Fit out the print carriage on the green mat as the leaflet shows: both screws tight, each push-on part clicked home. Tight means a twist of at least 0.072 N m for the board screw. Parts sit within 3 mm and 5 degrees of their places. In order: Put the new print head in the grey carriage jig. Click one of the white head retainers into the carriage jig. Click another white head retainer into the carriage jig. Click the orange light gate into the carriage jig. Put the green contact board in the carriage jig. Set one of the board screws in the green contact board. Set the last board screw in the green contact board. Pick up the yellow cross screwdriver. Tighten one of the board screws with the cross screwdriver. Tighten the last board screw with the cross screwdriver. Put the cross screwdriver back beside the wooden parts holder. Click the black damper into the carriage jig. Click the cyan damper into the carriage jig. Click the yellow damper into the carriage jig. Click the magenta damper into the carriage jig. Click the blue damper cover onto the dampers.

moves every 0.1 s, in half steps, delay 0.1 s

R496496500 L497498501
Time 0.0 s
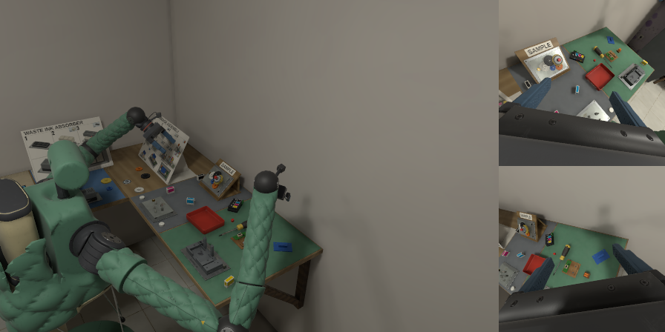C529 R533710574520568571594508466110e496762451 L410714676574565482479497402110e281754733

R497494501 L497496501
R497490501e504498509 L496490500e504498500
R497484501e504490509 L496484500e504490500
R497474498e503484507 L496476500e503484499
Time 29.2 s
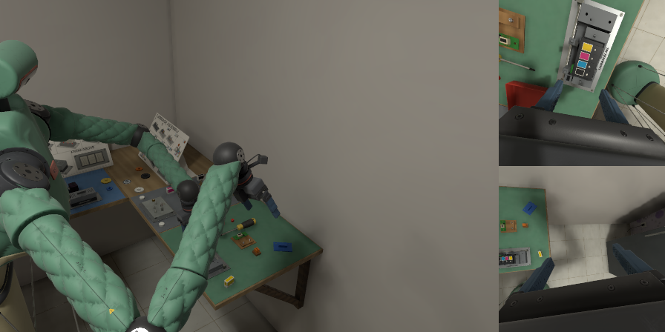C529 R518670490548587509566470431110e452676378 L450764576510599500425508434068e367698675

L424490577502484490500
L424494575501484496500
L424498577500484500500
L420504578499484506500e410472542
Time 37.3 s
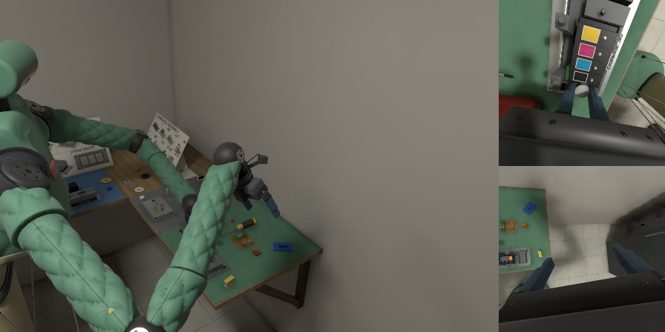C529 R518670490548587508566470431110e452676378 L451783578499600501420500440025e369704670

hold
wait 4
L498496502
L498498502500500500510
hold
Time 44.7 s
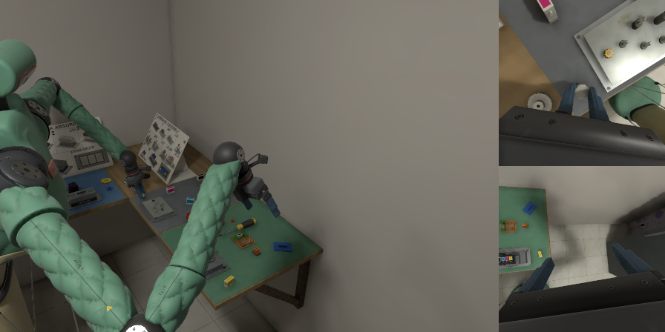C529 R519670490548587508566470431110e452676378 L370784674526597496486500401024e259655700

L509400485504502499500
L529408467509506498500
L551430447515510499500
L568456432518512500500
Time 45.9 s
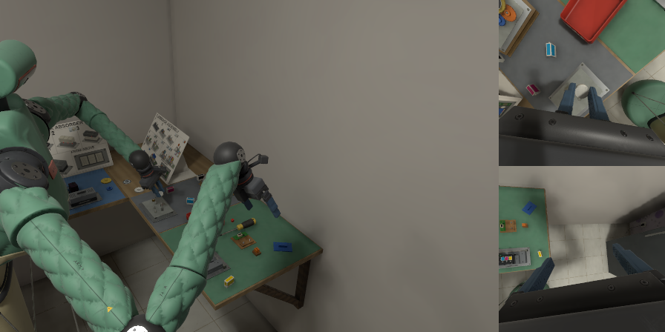C529 R519670490548587508566470431110e452676378 L404758638534593516466528410024e288672703

L571492408503516494500e613556483
L572494404501518494500
L569496406499518496500
L569498406498518500500
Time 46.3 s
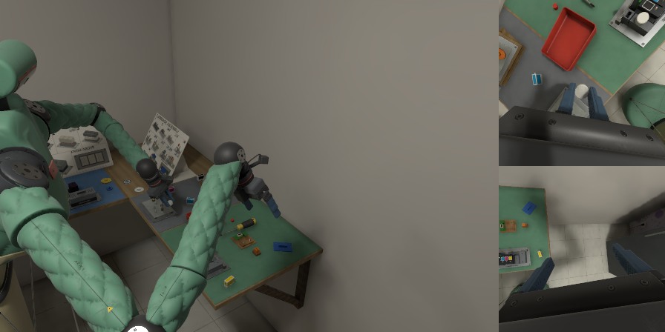C529 R519671490548587508566470431110e452676378 L421758616539591513455532416024e311684700

L571500406496518501500e615542463
L574502404493518503500e616534461
L573504406491518504500e610530456
L571506406491520506500e607528452
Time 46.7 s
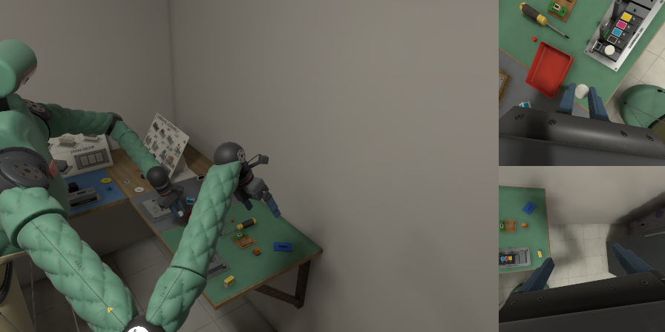C529 R519671490548587508566470431110e452676378 L434758599540592506446529421024e333693692

L567506409490520508500e604524449
L567508409490518510500e603522445
L567508409487518514500
L567508409487518516500
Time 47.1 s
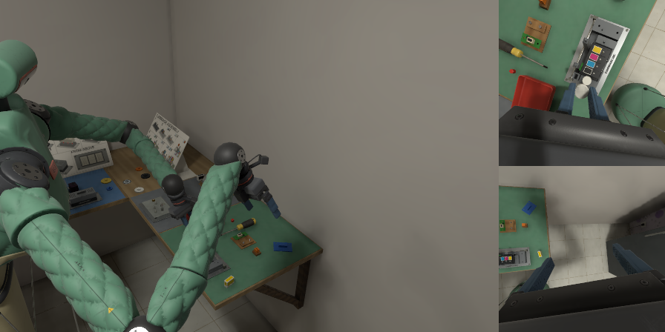C529 R519671490548587508566470431110e452676378 L451760577532594494433518428024e354699682

L564514411489520516500
L562520414489518514500
L550534430489514512500
L534550450492510509500
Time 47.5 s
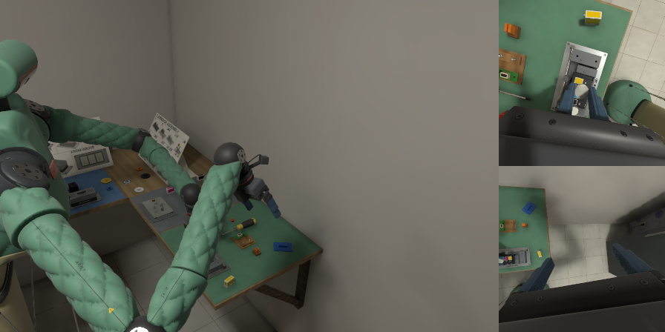C529 R519671489548587508566470431110e452676378 L465765559520596482423504437024e373702669

L518562473497506504500
L504560491498504500500
L498546500
L498520502500500500500
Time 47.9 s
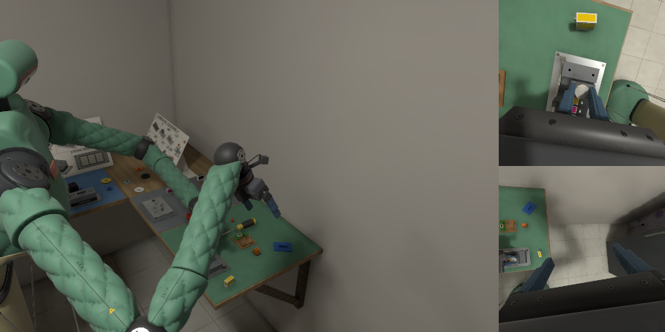C529 R519671490548587508566470431110e452676378 L469777554516597479420500440024e378708661

hold
hold
hold
hold
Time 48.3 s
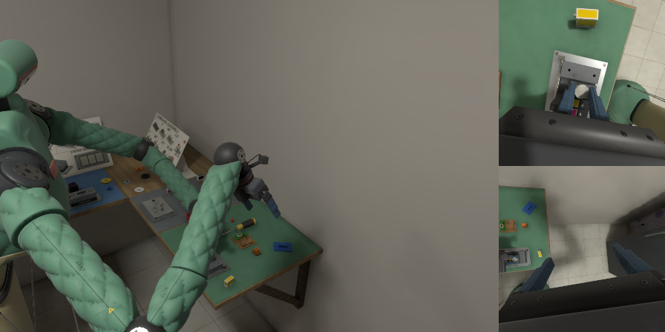C529 R519671489548587508566470431110e452676378 L469779553515597479420500440024e378709660

hold
L495496505
hold
hold
hold
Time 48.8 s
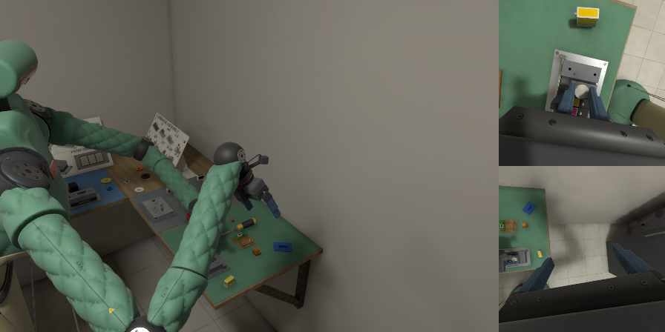C529 R519671490548587508566470431110e452676378 L468779554516597479420500440024e378709660

L496504501
L498512502
L498514502
L498512500
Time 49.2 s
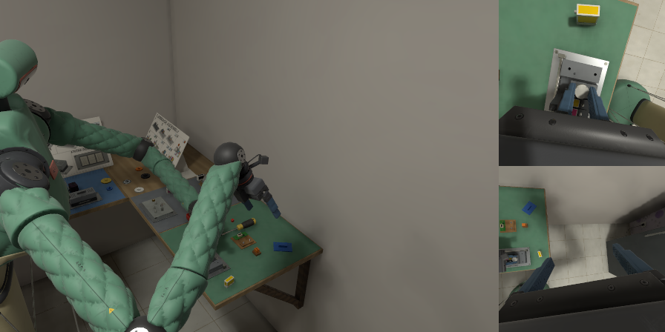C529 R519671489548587508566470431110e452676378 L468780554515597479420500440024e377710660

L498512502
L496512501
L496512499
L496516499
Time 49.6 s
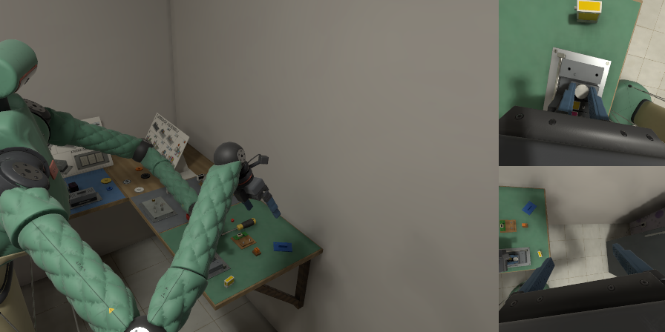C529 R519670490548587508566470431110e452676378 L468782554516597479420500440024e377711660

hold
hold
L496504501e511498494
L496496501
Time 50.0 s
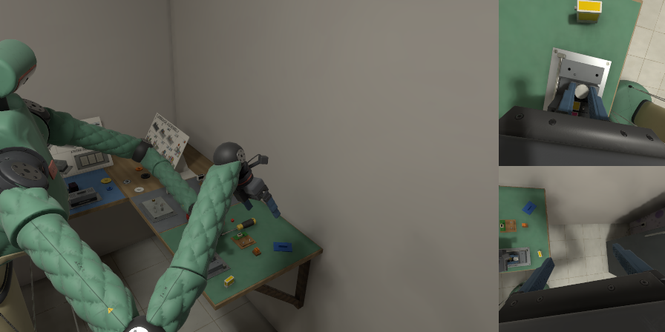C529 R519671490548587508566470431110e452676378 L469783554516596479420501440024e377711659

L496494501
hold
hold
hold
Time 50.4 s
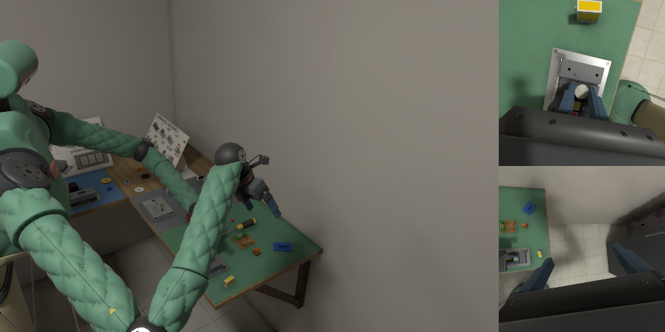C529 R519671490548587508566470431110e452676379 L469783554516597479420500440024e377710660

L496496501
L496496501500500500500
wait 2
R496496501 L496496501500500500511
R494494501
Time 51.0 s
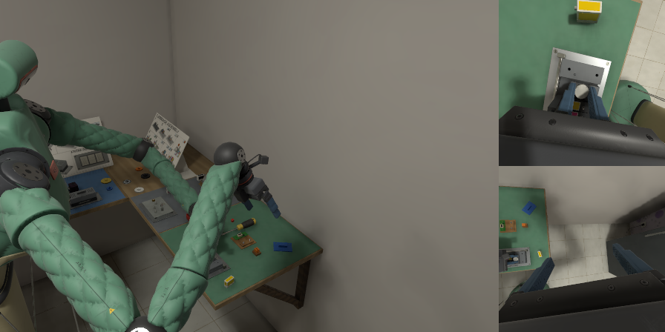C529 R519671490548587508566470431110e452676378 L469783554516596479420500440024e377710660

hold
hold
R498496502
L498492500
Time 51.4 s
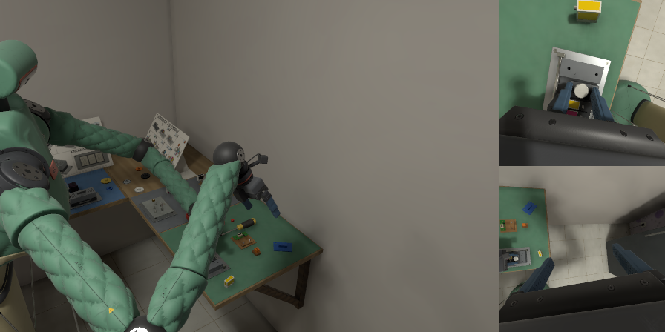C529 R518670490548587508566470431110e452676378 L468782554516596479420500440035e377710660

L498466500
L500436500
L511414506
L526408513502500498500
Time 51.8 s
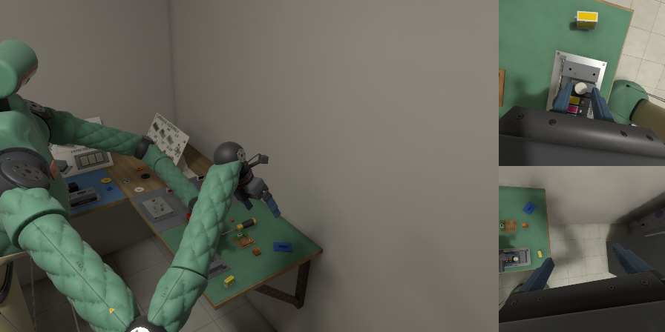C529 R519670490548587508566470431110e452676378 L469776554516596479420500440035e378708661

L558426528503498494500
L584456537503498493500
L601478546503500494500
L605486545503500494500
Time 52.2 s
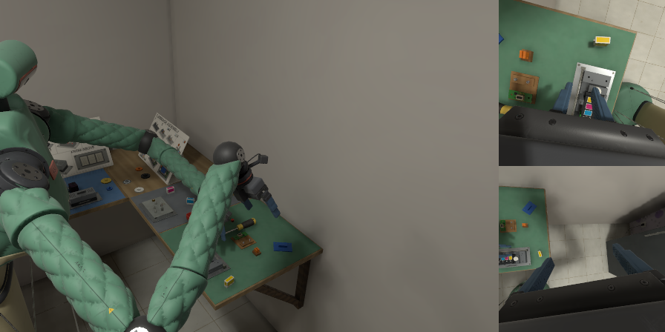C529 R519670489548587508566470431110e452676378 L483762560519596481420504440035e383700662

L603492547
L603498547500500500500
L599506546497500504500
L595514543497500506500
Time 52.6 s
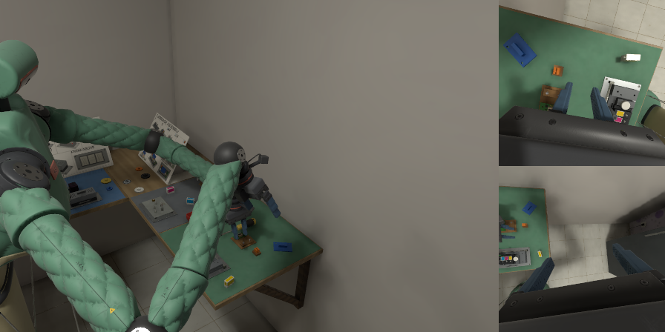C529 R519670490548587508566470431110e452676378 L505761570519596481420504440035e391696657

L577534535497500506500
L556554525497500504500
L528562514
L509554506
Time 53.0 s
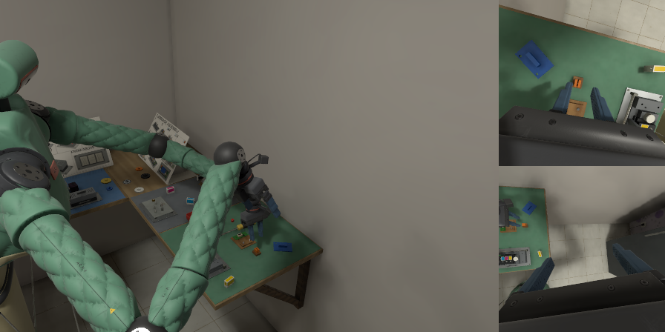C529 R519670490548587508566470431110e452676378 L520770576515597479420500440035e399696647

L498532502
hold
hold
L498496502500500500500
